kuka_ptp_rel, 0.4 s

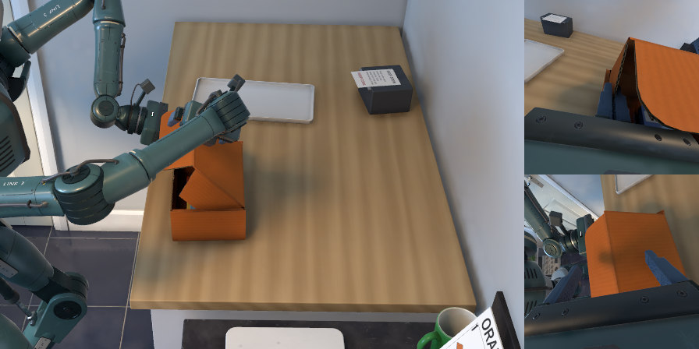R joints 106 20 -94 57 -33 86 -41, 522 -12 216, -30 67 -68, 92 0 -40, 104. L joints 121 25 -133 130 -161 81 127, 515 108 118, 96 -2 -28, -2 -100 -1, 2. Torso joints 354. Base. Camera 558 -1332 1187, 6 77 -64, 100 -5 3

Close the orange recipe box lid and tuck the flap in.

R: PTP_REL {A1 -3.17, A2 -3.81, A3 -0.30, A4 -0.64, A5 -1.36, A6 -3.76, A7 -0.39}
L: PTP_REL {A1 -0.04, A2 0.05, A3 -0.04, A4 0.00, A5 -0.08, A6 -0.02, A7 0.02}
L: GRIP(0.0)
